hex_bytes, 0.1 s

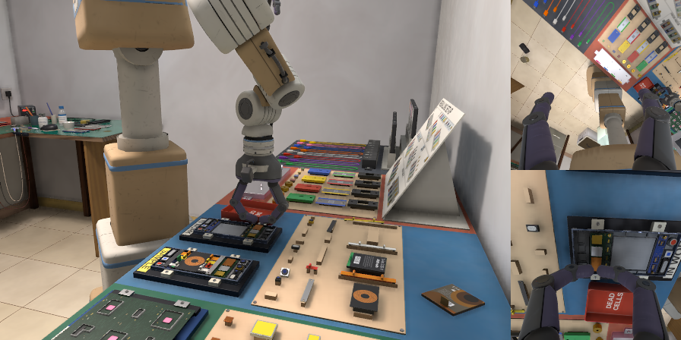R 5 317 769, 0 100 0, -95 -1 32, 3, tips 0 -11 130, 0 9 131. L 29 -142 1275, 0 100 0, 42 0 -91, 126, tips 0 75 146, 0 -74 147. Base. Camera 1145, 0 26 97, 100 0 0

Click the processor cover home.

7F8801806800800800FFF80080C8008007ED800800800800800800800000800800800800800800800800800
